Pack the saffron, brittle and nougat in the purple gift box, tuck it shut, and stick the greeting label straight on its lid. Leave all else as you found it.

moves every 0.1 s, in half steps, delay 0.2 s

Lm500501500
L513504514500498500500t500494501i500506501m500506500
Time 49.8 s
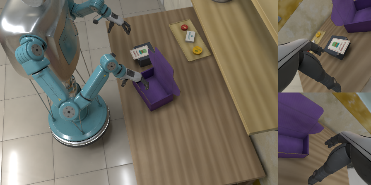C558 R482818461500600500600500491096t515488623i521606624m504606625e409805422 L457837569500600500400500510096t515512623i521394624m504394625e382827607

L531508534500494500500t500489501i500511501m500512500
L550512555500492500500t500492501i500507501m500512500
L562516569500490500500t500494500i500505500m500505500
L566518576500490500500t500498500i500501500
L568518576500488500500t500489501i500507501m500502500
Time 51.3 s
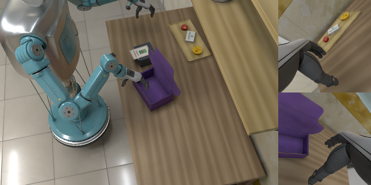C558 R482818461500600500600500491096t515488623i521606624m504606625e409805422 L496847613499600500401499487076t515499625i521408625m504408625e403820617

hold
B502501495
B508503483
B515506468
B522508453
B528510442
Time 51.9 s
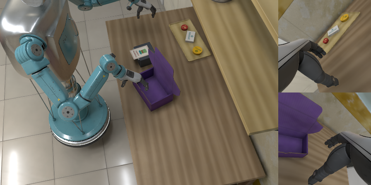C558 R481817457500600500599500487096t515488623i521606624m504606625e407805421 L501847609500600500400500491076t515499625i521408625m504407625e411820616

B531511435
B532511433
B531510435
B528509441
B523508452
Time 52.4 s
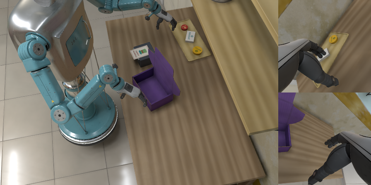C558 R480818437500600500594500467096t515488623i521606624m504606625e399805417 L531847581500600500401500512076t515499625i521408625m504407625e442820608

B516506465
B509503480
hold
hold
hold
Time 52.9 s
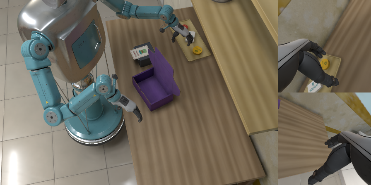C558 R475818421500600500587500451096t515488623i521606624m504606625e393805415 L550847554500600500404499528076t515499625i521408625m504407625e467820596

hold
hold
hold
hold
L511510523
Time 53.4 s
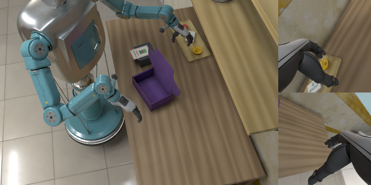C558 R475818421500600500587500452096t515488623i521606624m504606625e393805415 L549847555500600500404500528076t515499625i521408625m504407625e466820597

L524522547500498500500
L535530566
L539532575500498500500
L542530582
L544528583500498500500
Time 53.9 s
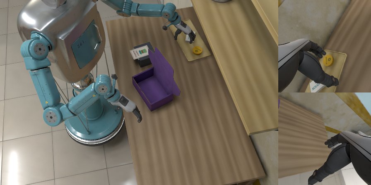C558 R475818421500600500587500452096t515488623i521606624m504606625e393805415 L556853568500600500404500527076t515499625i521408625m504407625e467817601

L544528583
L542534580500498498500
L538538573500496498500
L530540561
L519538540
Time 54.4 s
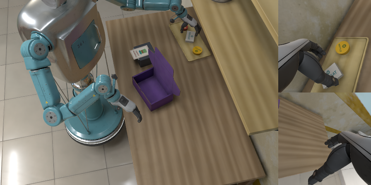C558 R475818421500600500587500452096t515488623i521606624m504606625e393805415 L566861587500600500403500526076t515499625i521408625m504407625e472812605

L510532519
L503518505
L500506500
hold
hold
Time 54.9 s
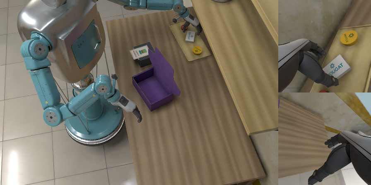C558 R475818421500600500587500452096t515488623i521606624m504606625e393805415 L570868595500600500403500525076t515499625i521408625m504407625e477810604

L500522500500498500500t500497500i500506500m500505500
L498544501
L498550500t500497500i500506500m500505500
L500542500t500497500i500506500m500505500
L500526500t500497500i500506500m500505500
Lt500497500i500506500m500505500
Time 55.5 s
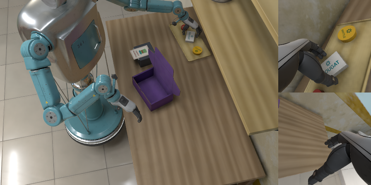C558 R475818421500600500587500452096t515488623i521606624m504606625e393805415 L570877595500600500403500524068t515496625i521414625m504413625e478810600

Lt500497500i500505500m500505500
Lt500497500i500505500m500505500
Lt500497500i500505500m500505500
Lt500496500i500505500m500505500
Li500505500m500505500
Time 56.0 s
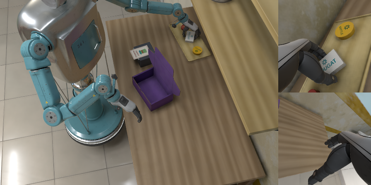C558 R475818421500600500587500452096t515488623i521606624m504606625e393805415 L570879595500600500403500524055t516492625i521422625m504420625e479810600

Lt500501500i500499500m500505500
Lt499500500i501500500m500501500
Lt500495500i500502500
Lt500490499i500506499m500501499
L500492500
L500482500t500491499i500506499m500504499
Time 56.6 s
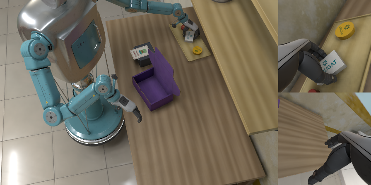C558 R475818421500600500587500452096t515488623i521606624m504606625e393805415 L570879595500600500403500524051t515491625i521425625m504425626e479810600

L500466500
L500458500
L500470500
L500488500
hold
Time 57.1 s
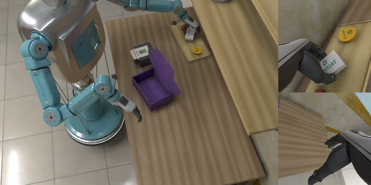C558 R475818421500600500587500452096t515488623i521606624m504606625e393805415 L570872595500600500403500524049t515489624i522426625m504425625e477810603

hold
L469484484500508500500
L434468467500516500500
L412464462500522500500
L407464461500524500500
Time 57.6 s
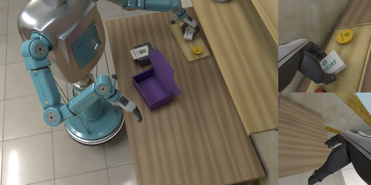C558 R475818421500600500587500452096t515488623i521606624m504606625e393805415 L563868592500600500404500529049t515489624i522426625m504425625e470813607

L403468458500524502500
L401472457498522501500e427508530
L401476457498522501500e428506524
L401478457500522502500
L399482457500522502500
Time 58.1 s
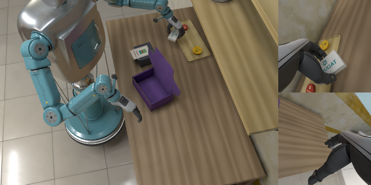C558 R475818421500600500587500452096t515488623i521606624m504606625e393805415 L540860582501600500412501547049t515489624i522426625m504425625e453815616

L400486455500520502500
L400490453500520502500
L400492453500520502500
L403494450500518502500t502492499i499506499
L404496446498516501500
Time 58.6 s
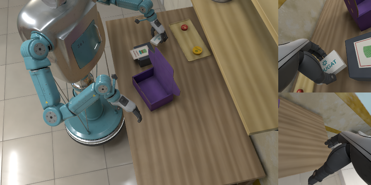C558 R475818421500600500587500452096t515488623i521606624m504606625e393805415 L511856569500600501423500564049t515489624i522426625m504425625e432814622

L409498441498514500500e440504483
L415500434500514500500e449510473
L426502424500514502500t500492500e463518464
L439502413500512502500e480528454
L462500402500510500500e503540439
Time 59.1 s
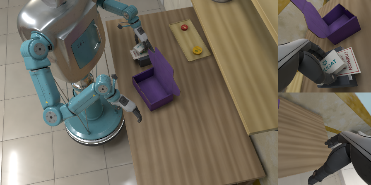C558 R475817421500600500587500452096t515488623i521606624m504606625e393805415 L489856554500600500432500573049t517490624i521426625m504426625e419815619

L484498395500510500500e525546424
L507496395500510502500e544548414
L524494395500508502500t499491500e562542414
L535492397498508500500e585530428
L543492401498506500500e601518440
